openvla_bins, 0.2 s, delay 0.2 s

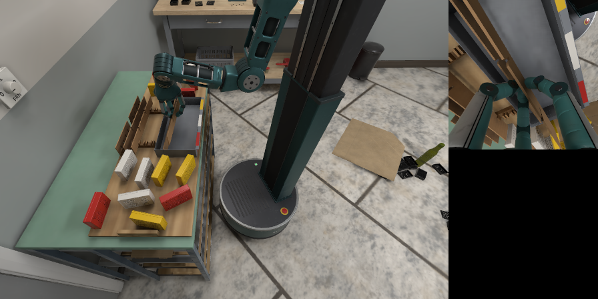R -202 -145 834, 5 63 77, 52 64 -56, 1, tips 0 -7 151, 10 6 152, -7 4 150. Base. Camera 1505, -1 -62 -78

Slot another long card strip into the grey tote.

128 132 134 128 128 128 0 128 127 128 129 129 129 128 129 128 128 128 128
